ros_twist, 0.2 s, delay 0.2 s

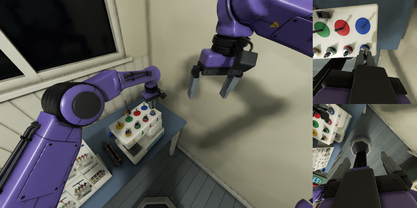R 389 -169 1267, 0 0 -100, 0 -100 0, 94. L 593 12 1016, 0 0 -100, 54 -84 0, 12. Base. Camera 133 -2 1465, 73 -2 -68, -3 -100 0

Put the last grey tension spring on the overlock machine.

right_twist: {linear: {x: 0.000, y: 0.000, z: 0.000}, angular: {x: 0.00, y: 0.00, z: 0.00}}
right_gripper: {position: 0.094}
left_twist: {linear: {x: 0.001, y: 0.000, z: -0.026}, angular: {x: 0.00, y: 0.00, z: 0.00}}
left_gripper: {position: 0.000}
cmd_vel: {linear: {x: 0.000, y: 0.000}, angular: {z: 0.00}}
